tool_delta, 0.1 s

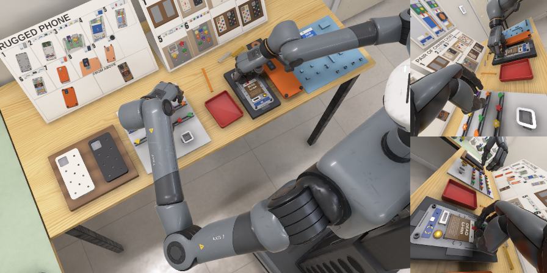R 103 1121 667, -5 100 -1, -99 -5 -16, 0, tips 17 36 108, 25 54 109, 6 44 65, -13 41 59. L -127 1043 532, 12 98 14, -38 17 -91, 21, tips 17 -28 123, 25 -66 125, 6 -65 125, -14 -66 121. Base. Camera 1147, -3 93 38, 100 3 0

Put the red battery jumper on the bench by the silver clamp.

R500499498t501504498i500495498m500500500r500500500 L500500500500500500501t500500500i500500500m500500500r500500500 B500500500
